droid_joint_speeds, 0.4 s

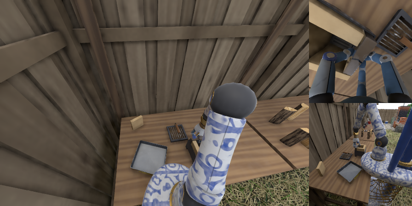R joints 17 24 -12 124 9 33 -43, 391 -170 132, 0 0 -100, 99 14 0, 16, tips 0 -25 146, 7 10 141, -6 10 141. Torso joints 542. Base. Camera 24 148 813, 74 -2 -67, -3 -100 0

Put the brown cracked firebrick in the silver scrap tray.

[0.00, -0.02, -0.01, 0.00, -0.01, 0.02, 0.00, 0.99, 0.000, 0.002, -0.004, 0.011, -0.005, 0.004, -0.010, -0.004, 0.004, 0.000, 0.000, 0.000, 0.000]
